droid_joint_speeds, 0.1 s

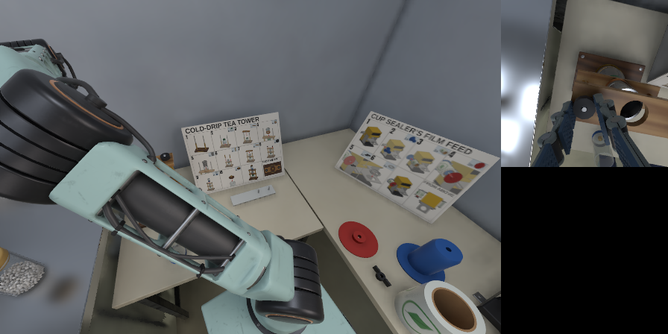R joints -54 40 -48 66 29 85 173, 535 275 282, -1 1 -100, 31 -95 -1, 28. Torso joints 281. Base. Camera -9 96 669, 61 -34 -71, -48 -88 0

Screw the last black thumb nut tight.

[-0.02, -0.03, 0.00, 0.03, -0.05, -0.04, -0.09, 0.86, 0.000, 0.000, 0.000, 0.00]
